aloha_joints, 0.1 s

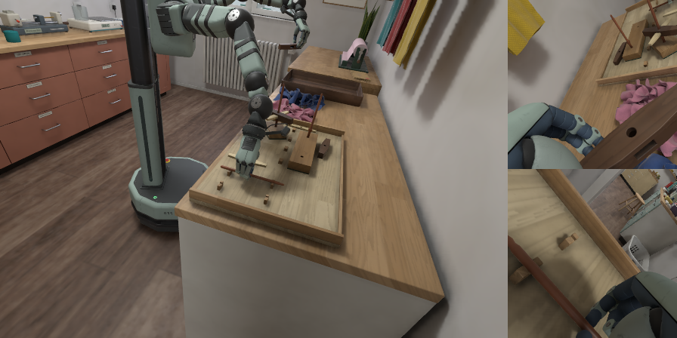R joints 102 35 -46 64 -4 -25 77, 337 -731 821, 1 0 -100, -40 -92 0, 1, tips 14 27 90, 16 45 91, 6 36 58, -8 35 52. L joints 118 3 19 42 -39 -60 -18, 618 23 1073, -17 -9 -98, -44 90 0, 18, tips 12 -23 105, 20 -55 106, 5 -53 105, -9 -36 47. Torso joints 710. Base. Camera 236 -1305 1255, 16 81 -57, 99 -11 12
[2.064, 0.051, 0.338, 0.729, -0.684, -1.048, -0.317, 0.23, 0.012, -0.023, 0.105, 0.020, -0.055, 0.106, 0.005, -0.053, 0.105, -0.009, -0.036, 0.047, 1.777, 0.617, -0.803, 1.118, -0.067, -0.442, 1.336, 0.01, 0.014, 0.027, 0.090, 0.016, 0.045, 0.091, 0.006, 0.036, 0.058, -0.008, 0.035, 0.052, 0.710, 0.000, 0.000, 0.000]

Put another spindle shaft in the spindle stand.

[2.066, 0.052, 0.337, 0.731, -0.685, -1.047, -0.316, 0.04, 0.016, -0.053, 0.092, 0.017, -0.037, 0.100, 0.004, -0.040, 0.098, -0.009, -0.037, 0.047, 1.839, 0.599, -0.841, 1.156, -0.070, -0.452, 1.313, 0.00, 0.014, 0.029, 0.090, 0.016, 0.043, 0.090, 0.006, 0.036, 0.058, -0.008, 0.035, 0.052, 0.710, 0.000, 0.000, 0.000]
